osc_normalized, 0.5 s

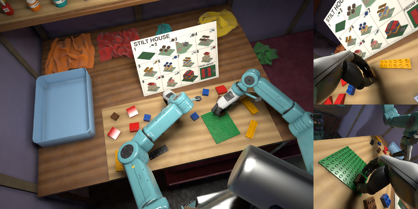R 542 -126 829, 1 -1 -100, -21 98 -1, 35, tips 15 21 124, 24 71 125, 6 71 125. L 622 111 846, 0 0 -100, -93 -38 0, 25, tips 15 -26 124, 24 -66 125, 7 -67 125. Base. Camera 114 217 1851, 46 -4 -89, -20 -98 -7

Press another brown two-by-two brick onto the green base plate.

[0.278, -0.082, 0.134, 0.004, -0.001, -0.765, 0.02, 0.000, 0.007, 0.000, 0.000, 0.001, 0.000, 0.001, -0.006, 0.000, -0.373, -0.724, -0.001, -0.009, -0.004, -0.235, 0.79, 0.000, 0.000, 0.000, 0.000, 0.000, 0.000, 0.000, 0.000, 0.000, 0.000, 0.000, 0.000]
